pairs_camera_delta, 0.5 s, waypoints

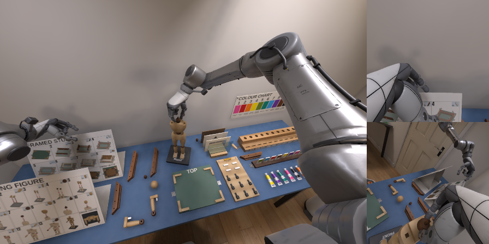R -30 -18 710, 1 74 67, -85 35 -38, 12, tips 15 29 134, 17 68 135, 7 47 79, -11 44 70. L -506 53 629, 51 42 75, 49 57 -66, 34, tips 13 -16 134, 17 -86 136, 7 -47 80, -11 -43 71. Base. Head -13 42. Camera 805, 0 -74 -67

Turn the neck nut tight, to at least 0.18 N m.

R: position x=-1 y=+0 z=+1 rotation rx=+0.2 ry=+21.6 rz=+19.9 grip=-12 thumb thumb_x=+1 thumb_y=+15 thumb_z=-4 index index_x=+2 index_y=-12 index_z=-3 middle middle_x=+0 middle_y=+0 middle_z=-7 ring ring_x=+0 ring_y=+0 ring_z=-6 | L: position x=-1 y=+0 z=+0 grip=+1 thumb thumb_x=+0 thumb_y=+1 thumb_z=+0 index index_x=+1 index_y=+0 index_z=+0 middle middle_x=+0 middle_y=+0 middle_z=+0 ring ring_x=+0 ring_y=+0 ring_z=+0 | base forward=+0 left=+0 turn_left=+0.0 | head pan=+0.1 tilt=+0.0
